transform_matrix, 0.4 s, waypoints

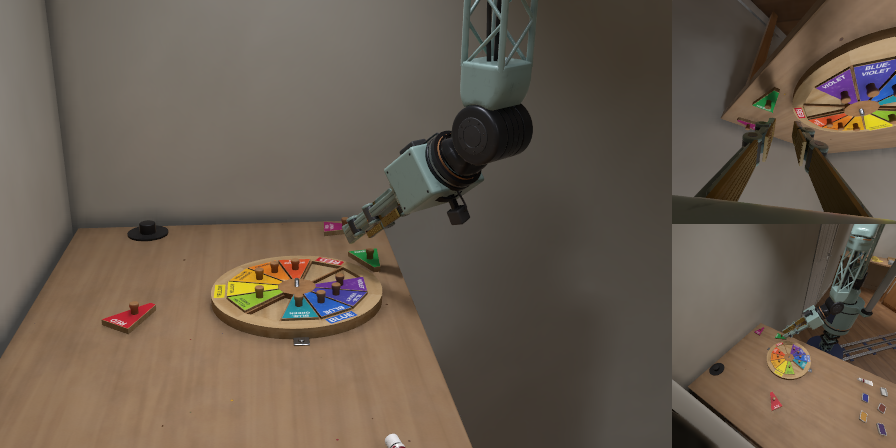R 683 243 88, 75 -16 -64, 22 98 1, 34. Base. Camera -56 1311 577, 56 -75 -35, -80 -60 0
matrix: -0.627 0.218 0.748 0.683 0.151 0.976 -0.158 0.243 -0.764 0.013 -0.645 0.088; gripper: 0.034
base: 0.000 0.000 0.000

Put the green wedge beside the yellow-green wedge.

matrix: -0.604 0.396 0.691 0.695 0.263 0.918 -0.296 0.201 -0.752 0.003 -0.659 0.074
